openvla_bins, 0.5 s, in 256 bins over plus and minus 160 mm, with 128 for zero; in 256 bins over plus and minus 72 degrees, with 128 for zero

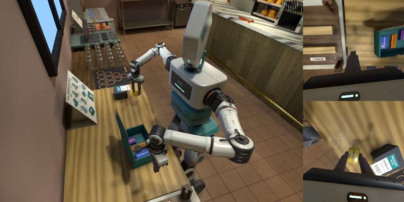R -125 -69 1510, 0 77 64, -91 -27 32, 42. L 23 332 873, 0 77 63, -41 -58 70, 0. Base. Camera 1008, 0 -77 -64

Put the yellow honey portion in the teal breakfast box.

134 146 83 128 101 106 81 128 128 128 128 128 128 0 128 128 128
